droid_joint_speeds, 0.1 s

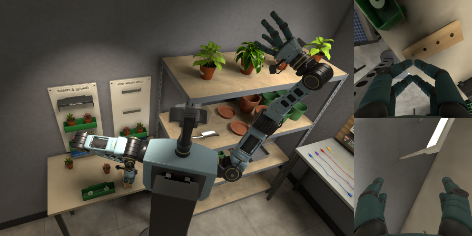R joints 157 19 -9 46 71 -90 -23, 168 -193 1157, 53 78 33, -65 13 75, 112, tips 19 -66 131, 19 66 131, -19 66 131, -19 -66 131. L joints 28 84 -90 131 -145 53 65, 205 302 74, 0 0 -100, 100 -3 0, 1, tips 18 9 131, 19 -9 131, -19 -6 130, -19 6 130. Torso joints 839. Base. Camera -650 2 1421, 75 5 -66, 16 -98 11

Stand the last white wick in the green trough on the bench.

[0.00, 0.00, 0.00, 0.00, 0.00, 0.00, 0.00, 0.00, 0.000, 0.000, 0.000, 0.000, 0.000, 0.000, 0.000, 0.000, 0.000, 0.000, 0.000, 0.000, 0.05, 0.39, 0.07, 0.02, 0.31, -0.24, -0.15, 1.00, 0.000, 0.000, 0.000, 0.000, 0.000, 0.000, 0.000, 0.000, 0.000, 0.000, 0.000, 0.000, 0.000, 0.000, 0.000, 0.00]
